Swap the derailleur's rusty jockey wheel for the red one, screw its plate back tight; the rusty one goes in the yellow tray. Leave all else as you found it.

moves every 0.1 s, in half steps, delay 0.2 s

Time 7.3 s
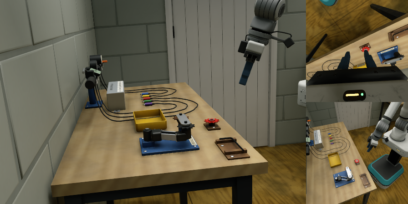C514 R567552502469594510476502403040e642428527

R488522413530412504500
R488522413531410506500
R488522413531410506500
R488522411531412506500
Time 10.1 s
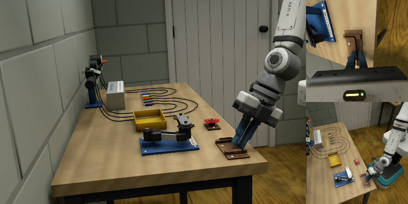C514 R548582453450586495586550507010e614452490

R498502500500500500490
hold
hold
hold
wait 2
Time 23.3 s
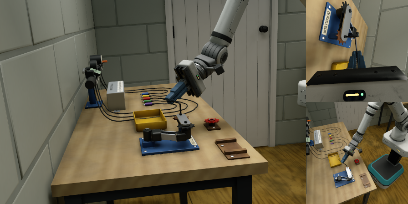C514 R507559490431550448459414470003e598451527

R493500491500476500500
R495500491500478500500
R495500491500478500500
R495500491500476502500
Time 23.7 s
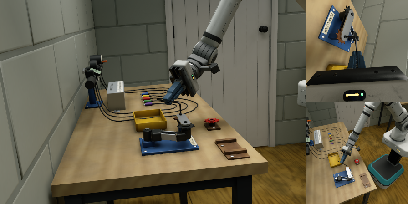C514 R506559489441550437465414464003e595453530

R495500491500476502500
R495500491502476500500
R497500490502476500500
R497500490500476500500
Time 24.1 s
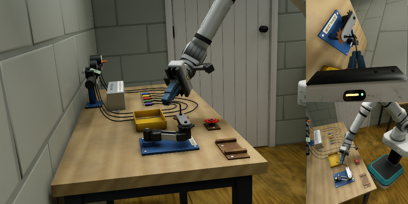C514 R504559487453550428472413459003e591457533

R497502490500478500500
R499502490500476502500
R499500490500476502500
R499502490500476500500
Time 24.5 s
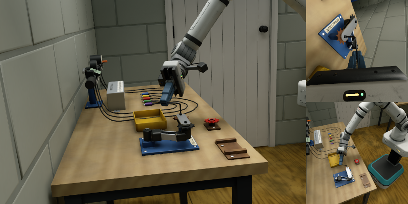C514 R503559485466550421479414454003e587461534

R499502490502476500500
R502502488502476500500
R501500492
R502500500500506502500
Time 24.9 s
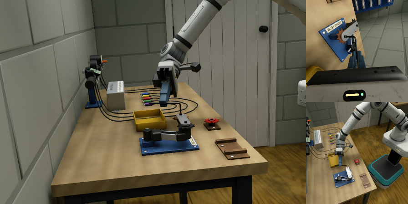C514 R503559483480551416487414451003e583466534

R503498507500518502500
R505496509500520500500
R503494507500516500500
R503492507500514500500
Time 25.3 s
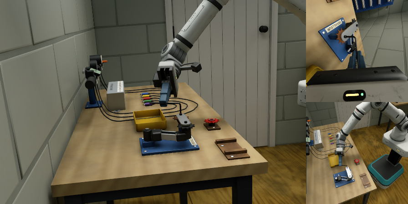C514 R503559484476550417486414452003e584465534

R501488504
R502488502500504500500
R500492500
hold
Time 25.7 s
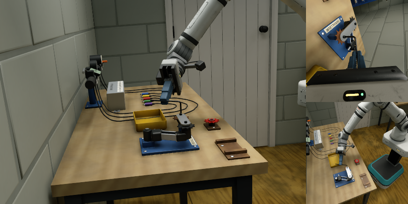C514 R503557485470551419482414453003e587462534

hold
hold
R502492498502500502500
R507484495505498507500
R520476487517492521500
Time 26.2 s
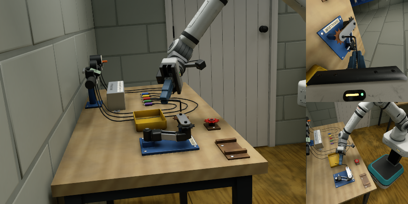C514 R503556485469551419482414453003e587461534

R534472475531486535500
R547478464544480547500
R557490458551474552500
R561502456555468550500
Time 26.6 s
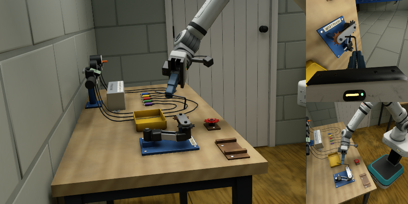C514 R508551481465557426501421439003e593454531

R563506456556464546500
R561510458558462545500
R560514460559460541500
R558520462557458536500
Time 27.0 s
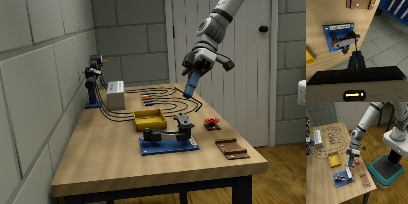C514 R521552471458570443541459419003e607444523

R554522463554458532500
R538518473541466522500
R525512483527478512500
R518510490519484509500
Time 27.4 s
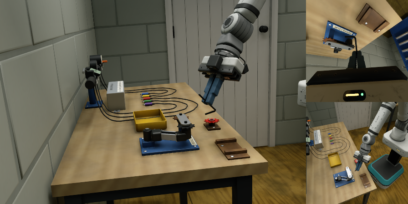C514 R532556463453579461569505428003e615440515

R518512488519486509500
R518512488517486508500
R516510488517486508500
R514510490517486508500
